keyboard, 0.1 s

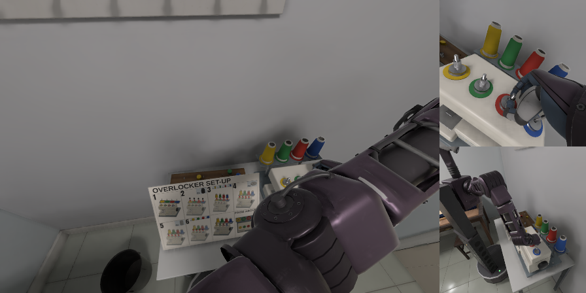R 403 532 339, -27 96 -3, -23 -3 97, 4, tips 15 26 91, 16 47 91, 5 37 56, -8 35 50, -18 34 45. Base. Head -45 46. Camera 751, 0 72 69, 100 0 0

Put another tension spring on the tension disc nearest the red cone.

> thumb 0 -2 0 index 0 2 0
